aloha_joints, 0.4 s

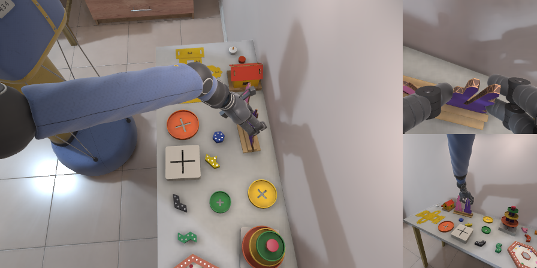R joints 110 29 -130 95 -32 -10 -151, 987 -115 158, 54 22 -81, 54 -83 13, 39, tips 0 -31 176, 15 30 178, -15 30 178. Torso joints 703. Base. Camera 930 -605 1038, -11 40 -91, 97 24 -2
[1.920, 0.509, -2.266, 1.650, -0.564, -0.169, -2.629, 0.26, 0.000, -0.031, 0.176, 0.015, 0.030, 0.178, -0.015, 0.030, 0.178, 0.703, 0.000, 0.000, 0.000]

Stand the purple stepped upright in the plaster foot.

[1.920, 0.509, -2.266, 1.650, -0.564, -0.169, -2.629, 0.13, 0.000, -0.022, 0.174, 0.015, 0.023, 0.176, -0.015, 0.023, 0.176, 0.703, 0.000, 0.000, 0.000]
